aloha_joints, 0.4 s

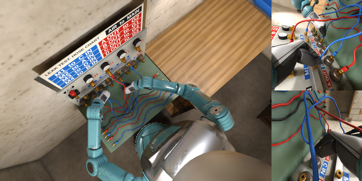R joints 35 19 -45 91 38 -51 -69, 544 -54 941, 70 -6 -71, -5 99 -14, 0, tips 16 37 126, 16 54 126, 6 44 69. L joints 48 28 -42 95 52 -63 -52, 567 117 1037, 54 10 -83, -15 99 2, 0, tips 16 -38 126, 17 -52 126, 6 -46 63. Torso joints 411. Base. Camera 236 106 2104, 19 -16 -97, -64 -77 0
[0.829, 0.490, -0.727, 1.659, 0.914, -1.104, -0.900, 0.00, 0.016, -0.038, 0.126, 0.017, -0.052, 0.126, 0.006, -0.046, 0.063, 0.616, 0.334, -0.785, 1.581, 0.669, -0.896, -1.202, 0.00, 0.016, 0.037, 0.126, 0.016, 0.054, 0.126, 0.006, 0.044, 0.069, 0.411, 0.000, 0.000, 0.000]

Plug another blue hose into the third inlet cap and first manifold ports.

[0.809, 0.506, -0.723, 1.711, 0.880, -1.101, -0.868, 0.00, 0.019, -0.068, 0.112, 0.022, -0.027, 0.113, 0.006, -0.045, 0.065, 0.600, 0.329, -0.779, 1.605, 0.626, -0.916, -1.156, 0.14, 0.015, 0.026, 0.124, 0.015, 0.068, 0.125, 0.006, 0.044, 0.074, 0.411, 0.001, 0.000, 0.000]
